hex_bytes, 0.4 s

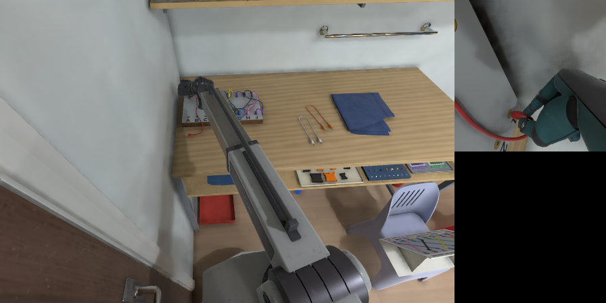R -197 713 906, 7 72 69, -99 -1 11, 0, tips 16 41 122, 17 58 121, 7 36 84, -8 30 72, -16 30 62. Base. Head -5 53. Camera 1606, 0 80 60, 100 0 0

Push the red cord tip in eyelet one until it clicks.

8207FB822800800800FFF82186F7AE81F7907BD7FB7FD7F38047F07C87FB80C7E6800800800800800
